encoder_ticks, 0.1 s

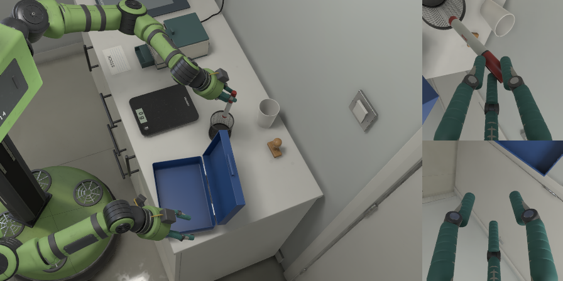R joints 61 30 -61 87 -129 59 -133, 658 -77 237, 60 36 -72, -16 93 33, 52. L joints 57 49 -55 94 -149 86 -140, 618 375 244, 53 39 -76, -21 92 32, 24. Torso joints 873. Camera 783 -448 1480, -11 46 -88, 92 37 8
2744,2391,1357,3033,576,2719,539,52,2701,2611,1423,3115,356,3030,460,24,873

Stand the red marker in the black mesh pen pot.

2745,2391,1357,3033,577,2720,539,52,2659,2599,1416,3091,323,2986,477,14,872
